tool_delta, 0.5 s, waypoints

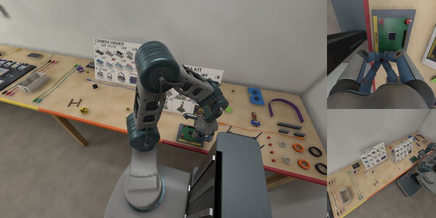R 193 647 356, -1 100 0, 87 1 49, 7, tips 0 -13 157, 13 0 157, 0 13 157, -13 0 157. Base. Head -74 50. Camera 720, 0 77 64, 100 0 0

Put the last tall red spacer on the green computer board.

R500500511500500500493t500505497i493500496m500492496r507500496 B500500500
